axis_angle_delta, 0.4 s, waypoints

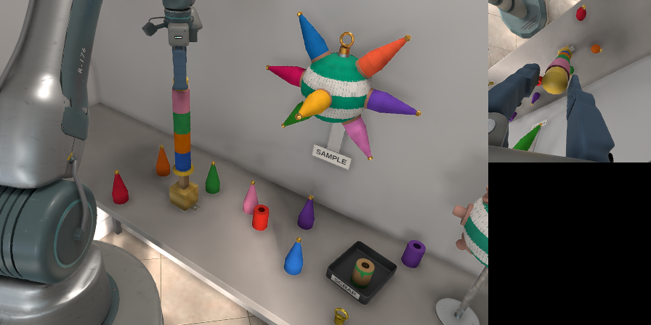R 591 255 409, 1 0 -100, 74 67 0, 50. Base. Camera -108 -385 799, 70 43 -57, 56 -83 7

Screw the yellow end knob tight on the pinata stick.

position: -1.9 0.7 0.0; rotation: 0.00 0.00 1.00 53.9
base: 0.0 0.0 0.0
